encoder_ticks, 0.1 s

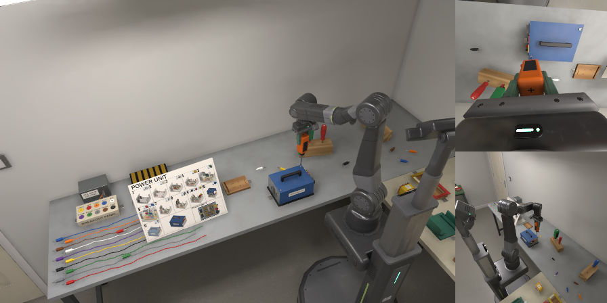R joints -26 15 91 0 73 17, 446 114 286, 0 0 -100, -15 99 0, 42. Torso joints 502. Base. Camera -732 833 1470, 71 -20 -67, -33 -94 -8
1755,2222,3088,2048,2881,2244,42,502,0,0,2048

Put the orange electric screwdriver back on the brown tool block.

1754,2219,3081,2048,2892,2245,32,503,0,0,2048
